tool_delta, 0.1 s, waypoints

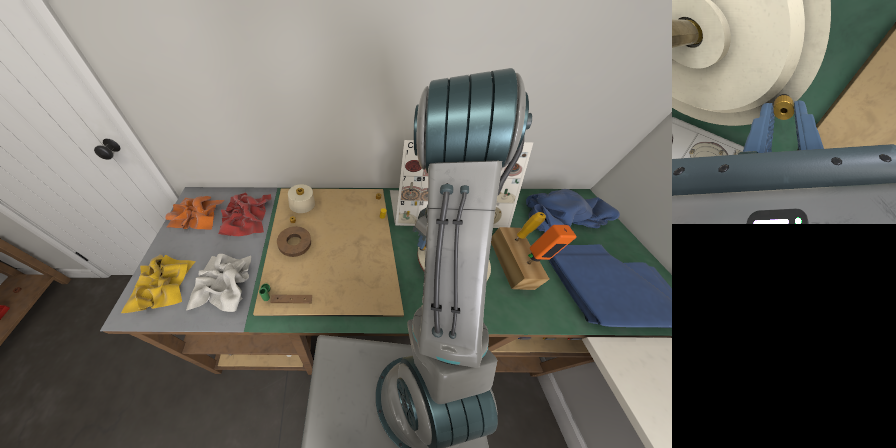R 276 625 447, 0 100 1, -84 1 -55, 21. Base. Camera 716, 0 77 64, 100 0 0

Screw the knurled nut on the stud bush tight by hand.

R501503502500500499497 B500500500
